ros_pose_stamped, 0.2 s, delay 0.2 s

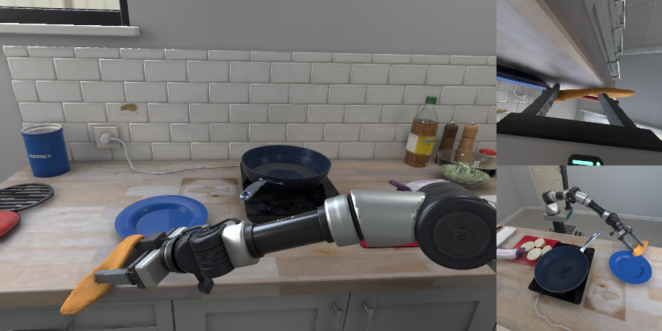R 409 835 21, 48 76 -45, -86 51 -6, 96. Camera -166 616 487, 92 -8 -39, -8 -100 2
pose: {position: {x: 0.4094, y: 0.8349, z: 0.0211}, orientation: {x: -0.434, y: 0.731, z: 0.238, w: 0.470}}
gripper: {position: 0.0963}

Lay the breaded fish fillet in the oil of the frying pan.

pose: {position: {x: 0.4208, y: 0.8268, z: 0.0055}, orientation: {x: -0.446, y: 0.731, z: 0.229, w: 0.463}}
gripper: {position: 0.1128}
